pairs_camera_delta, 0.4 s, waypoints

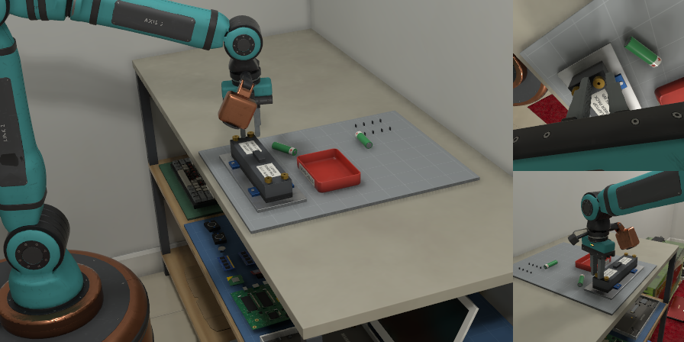R -14 -91 1964, 7 88 46, 100 -8 1, 22. Camera 898, -7 -88 -46

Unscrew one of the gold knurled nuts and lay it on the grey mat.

position x=+0 y=+0 z=+1 rotation rx=+4.1 ry=+52.4 rz=+27.6
